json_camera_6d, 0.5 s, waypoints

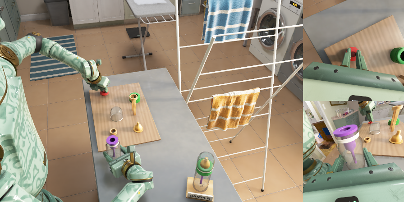R -154 201 1077, -58 -34 74, 81 -38 46, 56. L -247 -59 1396, 18 40 90, 91 28 -30, 16. Base. Camera 899, 1 -76 -65
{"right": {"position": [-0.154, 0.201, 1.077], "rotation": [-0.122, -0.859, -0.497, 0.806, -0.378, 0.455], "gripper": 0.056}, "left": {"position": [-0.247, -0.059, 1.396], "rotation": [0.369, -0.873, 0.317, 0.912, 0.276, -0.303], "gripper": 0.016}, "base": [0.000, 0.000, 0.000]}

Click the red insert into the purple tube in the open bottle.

{"right": {"position": [-0.153, 0.202, 1.078], "rotation": [-0.120, -0.862, -0.493, 0.808, -0.374, 0.456], "gripper": 0.047}, "left": {"position": [-0.229, -0.063, 1.308], "rotation": [0.529, -0.812, 0.247, 0.807, 0.391, -0.443], "gripper": 0.009}, "base": [0.000, 0.000, 0.000]}
